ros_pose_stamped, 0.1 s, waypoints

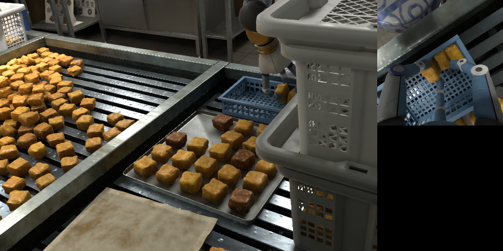R 380 17 59, -36 21 -91, 84 49 -22, 46, tips 0 -32 146, 25 15 145, -28 17 147. Base. Camera 1372 419 590, -68 -52 -51, -56 82 -10
pose: {position: {x: 0.3803, y: 0.0173, z: 0.0595}, orientation: {x: -0.504, y: -0.836, z: 0.003, w: 0.215}}
gripper: {position: 0.0464}
thumb: {thumb_x: 0.0000, thumb_y: -0.0317, thumb_z: 0.1463}
index: {index_x: 0.0254, index_y: 0.0147, index_z: 0.1452}
middle: {middle_x: -0.0280, middle_y: 0.0166, middle_z: 0.1469}
base: {forward: 0.0000, left: 0.0000, turn_left: 0.000}

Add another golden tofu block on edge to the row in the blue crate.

pose: {position: {x: 0.3731, y: 0.0190, z: 0.0604}, orientation: {x: -0.504, y: -0.836, z: 0.005, w: 0.217}}
gripper: {position: 0.0508}
thumb: {thumb_x: 0.0000, thumb_y: -0.0330, thumb_z: 0.1463}
index: {index_x: 0.0284, index_y: 0.0167, index_z: 0.1452}
middle: {middle_x: -0.0300, middle_y: 0.0176, middle_z: 0.1459}
base: {forward: -0.0004, left: 0.0000, turn_left: 0.000}
